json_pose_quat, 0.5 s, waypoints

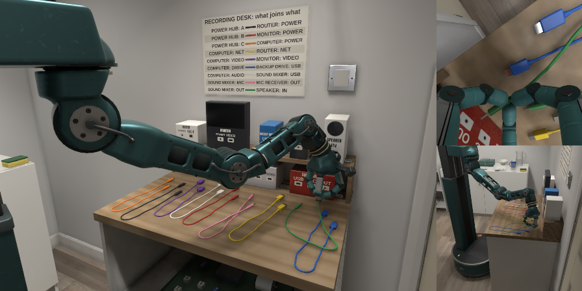R 685 -168 36, 3 1 -100, -71 70 -2, 7, tips 0 -11 136, 11 6 134, -10 6 136. Base. Camera -96 -536 430, 66 70 -26, 72 -69 -2
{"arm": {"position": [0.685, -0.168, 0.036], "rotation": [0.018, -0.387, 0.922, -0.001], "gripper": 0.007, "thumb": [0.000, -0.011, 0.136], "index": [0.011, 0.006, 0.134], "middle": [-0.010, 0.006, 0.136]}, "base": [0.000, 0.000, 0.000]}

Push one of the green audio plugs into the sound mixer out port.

{"arm": {"position": [0.704, -0.162, 0.025], "rotation": [0.016, -0.391, 0.920, -0.004], "gripper": 0.000, "thumb": [0.000, -0.005, 0.132], "index": [0.005, 0.003, 0.131], "middle": [-0.002, 0.001, 0.130]}}
